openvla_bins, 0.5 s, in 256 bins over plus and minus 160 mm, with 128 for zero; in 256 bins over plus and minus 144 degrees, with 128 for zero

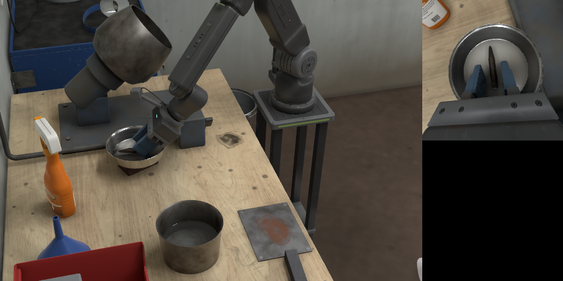R -172 9 1484, -71 61 35, -10 -58 81, 30. Camera 1835, -1 -81 -58

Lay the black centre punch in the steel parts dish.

135 102 110 128 128 128 164
